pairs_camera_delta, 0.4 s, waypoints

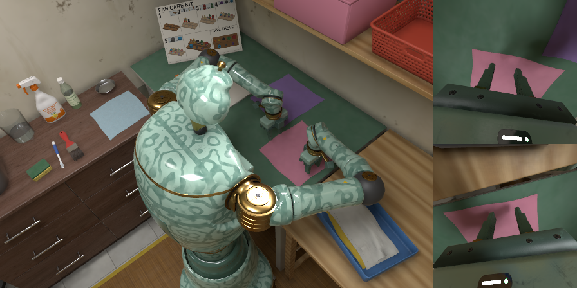R 376 89 1366, 12 58 80, -80 53 -26, 42. L 250 -43 1490, 17 62 76, 80 -54 26, 42. Base. Camera 1237, -14 -60 -79

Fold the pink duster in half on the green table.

R: position x=+31 y=-29 z=+1 rotation rx=+0.5 ry=+0.3 rz=+0.1 grip=+1 | L: position x=+28 y=-31 z=+3 rotation rx=-0.1 ry=+0.2 rz=+0.2 grip=+1 | base forward=+0 left=+0 turn_left=+0.0
